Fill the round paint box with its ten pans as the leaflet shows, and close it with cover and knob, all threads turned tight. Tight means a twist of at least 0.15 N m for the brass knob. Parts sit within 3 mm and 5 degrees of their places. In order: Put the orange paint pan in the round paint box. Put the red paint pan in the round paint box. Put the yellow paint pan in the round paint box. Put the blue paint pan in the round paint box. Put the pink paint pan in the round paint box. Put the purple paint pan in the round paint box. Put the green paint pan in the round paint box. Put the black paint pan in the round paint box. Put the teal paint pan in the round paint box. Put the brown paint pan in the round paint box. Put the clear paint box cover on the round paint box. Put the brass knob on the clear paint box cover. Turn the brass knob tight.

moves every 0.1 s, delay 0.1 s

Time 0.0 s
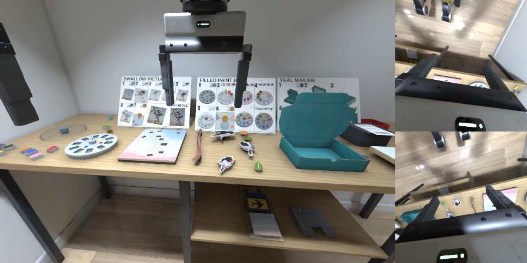C525 R502518319500600500401500511110e551477268 L434517295500600500401500511110e396483238 E506525

hold
R500498500 L500498500
R500494500e500494500 L500494500e500494500
R500489500e500487500 L500489500e500488500
R500483500e500481500 L500483500e499482500
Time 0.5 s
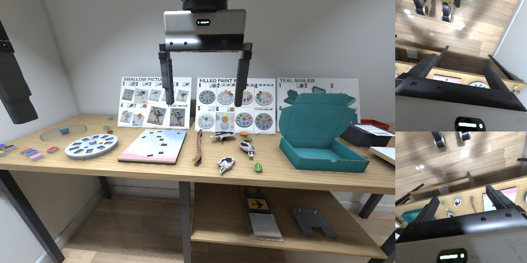C525 R502518319500600500401500511110e551477268 L434517295500600500401500511110e396482238 E506525

R500478500e500479500 L500478500e500479500
R500474500e499479500 L500474500e502477500
R500475500e498480500 L500474500e502478500
R500477500e499480500 L500477500e501479500
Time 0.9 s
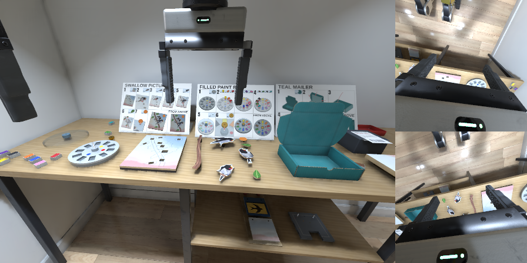C525 R502517319500600500401500511110e551478268 L434515296500600500401500511110e396482238 E506525

R500479500e500479500 L500479500e500479500
R500479500e500479500 L500480500e500479500
R500480500e501479500 L500481500e499480500
R500480500e500479500 L500480500e500479500
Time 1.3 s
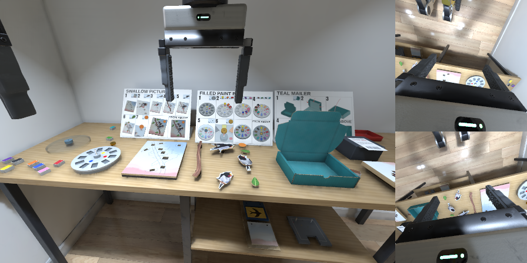C525 R502516319500600500401500511110e550477268 L434515296500600500401500511110e396482238 E506525

R500479500e500479500 L500479500e500479500
R500480500e500479500 L500480500e500479500
R500480500e501479500 L500480500e499480500
R500479500e500479500 L500478500e500479500
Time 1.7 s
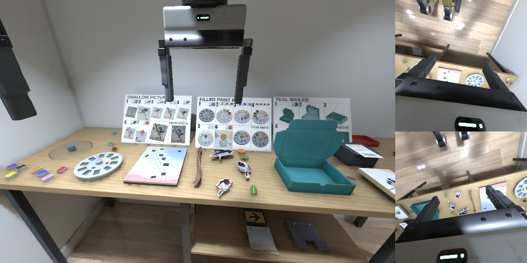C525 R502517319500600500401500511110e551477268 L434515295500600500401500511110e396482238 E506525

R500479500e500479500 L500478500e500479500
R500479500e500479500 L500479500e500479500
R500479500e500479500 L500480500e500479500
R500480500e500479500 L500481500e500479500
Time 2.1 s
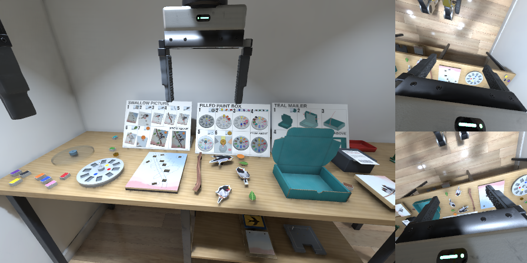C525 R502517319500600500401500511110e551477268 L434515296500600500401500511110e396482238 E506525

R500481500e501479500 L500481500e499480500
R500484500e502479500 L500483500e498481500
R500489500e502483500 L500488500e498485500
R500495500e501491500 Le499492499
